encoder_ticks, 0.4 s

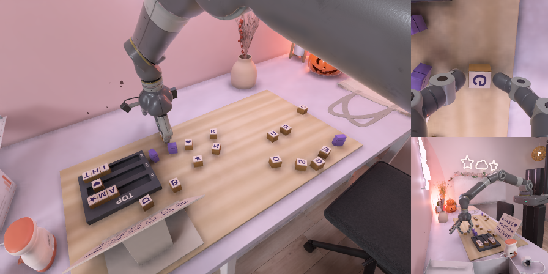R joints -4 67 -9 58 -7 62 -9, 789 -3 42, 5 -1 -100, 98 -21 5, 33, tips 0 -30 176, 30 123 158, 0 27 179, -30 125 157. Torso joints 765. Base. Camera 244 214 510, 61 -44 -66, -62 -78 -5
1999,2806,1948,2711,1964,2753,1945,33,0,-30,176,30,123,158,0,27,179,-30,125,157,765,0,0,2048

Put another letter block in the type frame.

2000,2806,1949,2713,1966,2749,1946,22,0,-24,176,30,124,157,0,21,179,-30,125,157,765,0,0,2048
